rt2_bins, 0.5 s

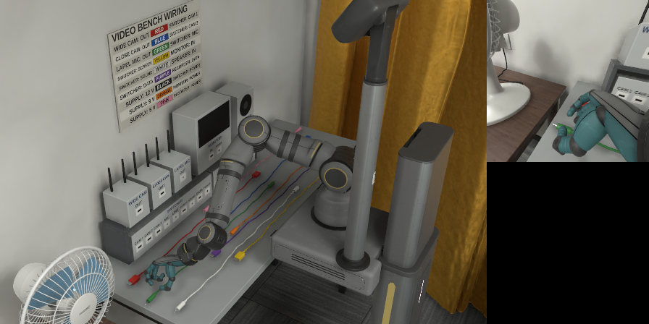R 386 438 47, 0 61 -79, 100 0 0, 12, tips 15 22 91, 14 57 92, 6 36 60. Base. Camera -454 1312 1174, 46 -72 -52, -84 -54 0

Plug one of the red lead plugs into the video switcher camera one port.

0 123 128 131 128 128 128 214 128 127 130 128 130 131 128 128 129 128 128 128
